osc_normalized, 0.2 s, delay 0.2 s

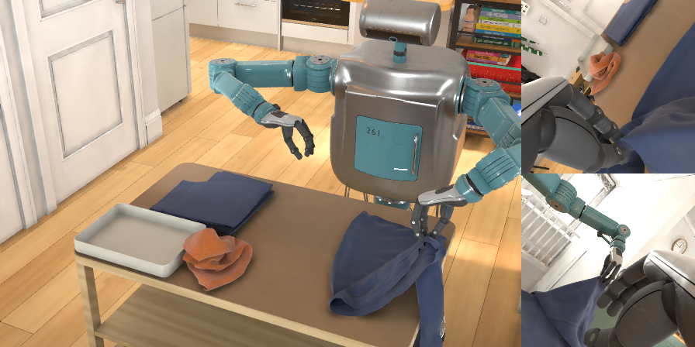R 448 -149 1042, 20 54 -82, 27 77 58, 27, tips 15 26 124, 21 67 125, 4 68 125. L 650 228 1006, 18 -8 -98, 1 100 -8, 1, tips 15 -36 126, 22 -52 126, 4 -51 126. Base. Camera 1934 425 1829, -80 -38 -47, -43 90 0

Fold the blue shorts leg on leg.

[0.000, 0.001, 0.003, 0.000, 0.000, 0.000, 0.44, 0.000, 0.000, 0.000, 0.000, 0.000, 0.000, 0.000, 0.000, 0.000, 0.001, -0.001, 0.093, 0.000, 0.000, 0.000, 1.00, 0.000, 0.000, 0.000, 0.000, 0.000, 0.000, 0.000, 0.000, 0.000, 0.000, 0.000, 0.000]
